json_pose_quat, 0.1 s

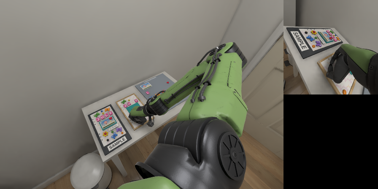R 333 -309 9, -2 4 -100, 98 19 -1, 1, tips 18 34 106, 19 56 108, 6 44 65, -10 42 58. Base. Head -51 48. Camera 100 -61 625, 42 -52 -75, -78 -63 0
{"arm": {"position": [0.333, -0.309, 0.009], "rotation": [0.022, -0.635, -0.772, -0.011], "gripper": 0.001, "thumb": [0.018, 0.034, 0.106], "index": [0.019, 0.056, 0.108], "middle": [0.006, 0.044, 0.065], "ring": [-0.010, 0.042, 0.058]}, "base": [0.000, 0.000, 0.000], "head": [-0.893, 0.841]}

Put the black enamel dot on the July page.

{"arm": {"position": [0.333, -0.308, 0.003], "rotation": [0.041, -0.627, -0.777, -0.028], "gripper": 0.000, "thumb": [0.018, 0.037, 0.104], "index": [0.019, 0.053, 0.106]}, "head": [-0.891, 0.841]}
